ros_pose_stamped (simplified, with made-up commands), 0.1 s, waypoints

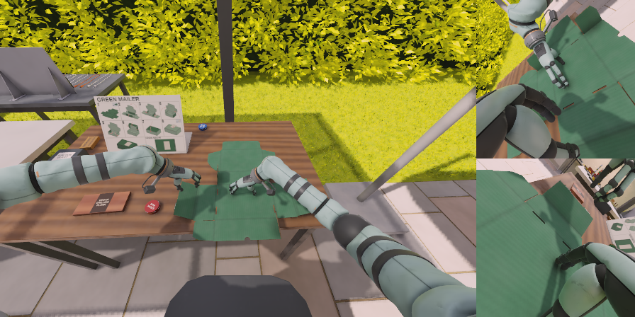R 481 -21 13, 1 3 -100, 7 100 3, 81, tips 13 -11 102, 18 89 104, 3 90 105. L 449 187 109, -1 2 -100, -37 93 3, 43, tips 13 -12 105, 18 -67 105, 3 -67 105. Base. Head 0 42. Camera 112 0 619, 69 0 -72, 0 -100 0
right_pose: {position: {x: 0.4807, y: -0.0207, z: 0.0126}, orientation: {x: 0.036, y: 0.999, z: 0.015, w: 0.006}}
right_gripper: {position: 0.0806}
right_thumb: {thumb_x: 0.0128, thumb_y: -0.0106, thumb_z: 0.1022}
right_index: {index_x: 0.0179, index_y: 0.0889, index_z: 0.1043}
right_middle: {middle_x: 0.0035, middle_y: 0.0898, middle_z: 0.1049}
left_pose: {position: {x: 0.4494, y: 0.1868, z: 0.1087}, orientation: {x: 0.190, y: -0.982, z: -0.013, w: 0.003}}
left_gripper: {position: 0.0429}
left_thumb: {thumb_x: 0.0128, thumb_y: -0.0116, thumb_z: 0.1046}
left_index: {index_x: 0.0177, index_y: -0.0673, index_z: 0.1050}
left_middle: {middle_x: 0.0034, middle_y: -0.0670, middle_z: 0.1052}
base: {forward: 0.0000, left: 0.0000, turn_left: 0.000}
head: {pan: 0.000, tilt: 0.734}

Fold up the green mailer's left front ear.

right_pose: {position: {x: 0.4799, y: -0.0213, z: 0.0006}, orientation: {x: 0.040, y: 0.999, z: 0.007, w: -0.001}}
right_gripper: {position: 0.0727}
right_thumb: {thumb_x: 0.0112, thumb_y: -0.0053, thumb_z: 0.1034}
right_index: {index_x: 0.0178, index_y: 0.0889, index_z: 0.1043}
right_middle: {middle_x: 0.0031, middle_y: 0.0854, middle_z: 0.1069}
left_pose: {position: {x: 0.4505, y: 0.1868, z: 0.1082}, orientation: {x: 0.189, y: -0.982, z: -0.015, w: 0.005}}
left_gripper: {position: 0.0435}
left_thumb: {thumb_x: 0.0123, thumb_y: -0.0111, thumb_z: 0.1047}
left_index: {index_x: 0.0177, index_y: -0.0681, index_z: 0.1053}
left_middle: {middle_x: 0.0034, middle_y: -0.0666, middle_z: 0.1054}
base: {forward: -0.0002, left: -0.0005, turn_left: -0.001}
head: {pan: -0.019, tilt: 0.727}
